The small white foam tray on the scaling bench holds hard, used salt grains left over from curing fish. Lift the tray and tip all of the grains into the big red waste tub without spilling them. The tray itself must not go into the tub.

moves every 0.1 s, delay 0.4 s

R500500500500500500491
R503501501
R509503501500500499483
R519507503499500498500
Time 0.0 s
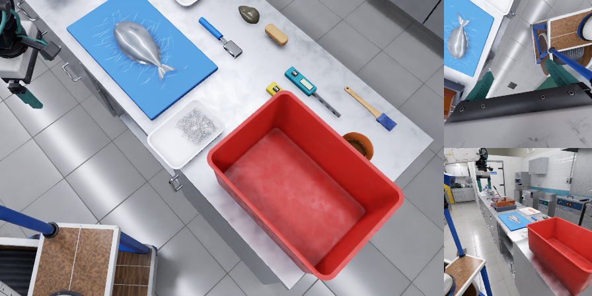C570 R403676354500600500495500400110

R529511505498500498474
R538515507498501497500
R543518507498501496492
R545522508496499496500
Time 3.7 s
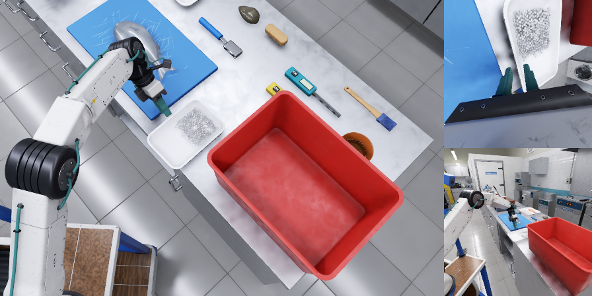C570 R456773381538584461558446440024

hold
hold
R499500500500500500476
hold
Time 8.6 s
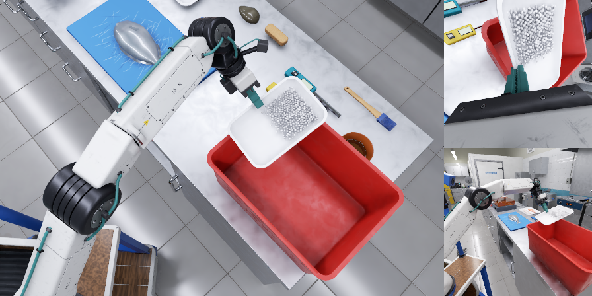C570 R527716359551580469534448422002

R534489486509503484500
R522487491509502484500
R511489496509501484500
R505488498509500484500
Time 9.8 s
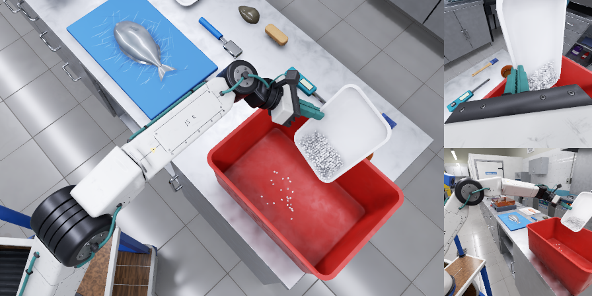C570 R559702345590541488499474404002

R487492492508500485500
R486492491509500485500
R485492491509500484500
R486493493508500486500
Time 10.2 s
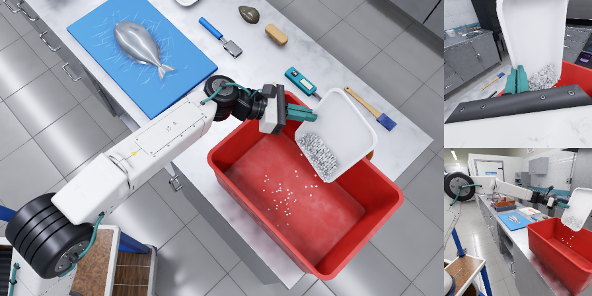C570 R554699343598520492494487401002

R488495494507500488500
R491496495505500491500
R494498497503501494500
hold
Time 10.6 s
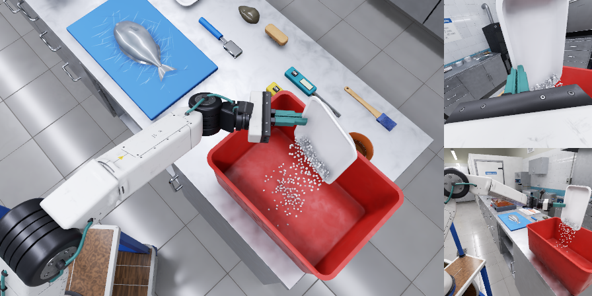C570 R548695339600497493493502400002

hold
hold
hold
hold
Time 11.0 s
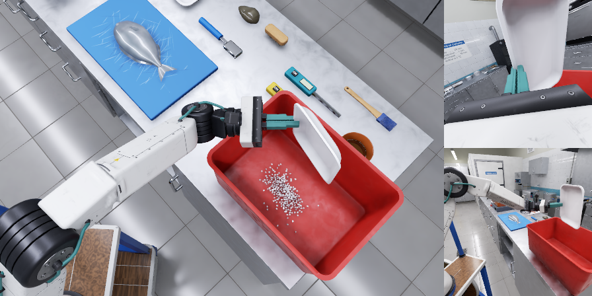C570 R544693337598483492494511401002

hold
hold
R496500504499499502500
R490500509497499504500
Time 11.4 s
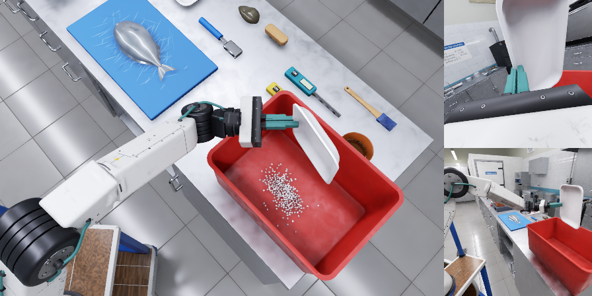C570 R544693337598483492494511401002

R482500515495499507500
R476501522493498510500
R469502528491497512500
R466503530490497514500
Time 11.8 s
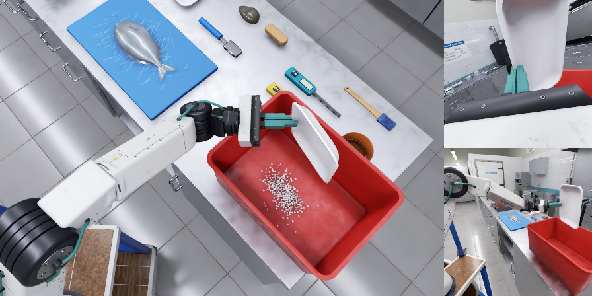C570 R542693338599485493494510401002

R465504531490497515500
R465505531490497515500
R464507532490497515500
R464507532490497514500
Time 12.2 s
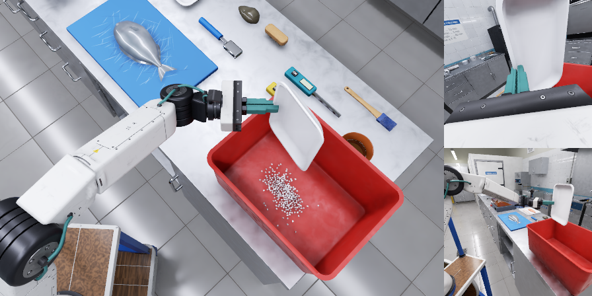C570 R531694349600500497497497400002

R464508531490497514500
R463509531490497515500
R462510531489497515500
R462512530489497515500
